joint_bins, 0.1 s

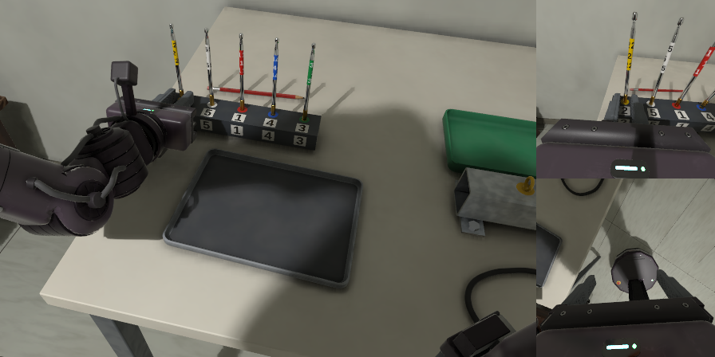R joints 7 -6 -44 98 0 -107 45, 369 71 185, 0 0 -100, 0 -100 0, 110. L joints -14 34 -19 52 50 -10 -111, 355 649 45, 58 77 -25, 80 -60 0, 19. Torso joints 900. Camera 248 114 441, 30 60 -74, 91 -42 3

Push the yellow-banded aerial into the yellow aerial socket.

128 128 128 128 128 128 128 255 125 128 128 132 130 127 127 0 128
